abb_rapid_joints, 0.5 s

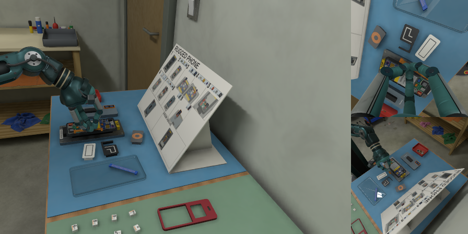R joints -3 -6 104 -32 -51 -142, 462 -46 65, 25 -13 -96, -86 42 -28, 0, tips 0 -7 153, 7 4 153, -7 4 153. Torso joints 775. Base. Camera 192 -693 498, 61 62 -49, 75 -66 9
MoveAbsJ [-2.8,-5.9,104.4,-31.6,-50.6,-141.6], vmax, fine, tool0;
g_MoveTo 0.0;
Set_thumb [0.0,-7.1,153.1];
Set_index [7.0,4.0,153.2];
Set_middle [-7.2,4.1,153.1];
Set_torso [774.9];
Set_base [0.0,0.0,0.0];

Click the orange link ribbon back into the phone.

MoveAbsJ [-10.8,-2.7,100.1,-32.8,-50.2,-139.6], vmax, fine, tool0;
Set_thumb [0.0,-2.6,151.1];
Set_index [1.8,0.9,150.2];
Set_middle [-1.9,1.0,150.0];
Set_base [0.2,0.0,0.0];
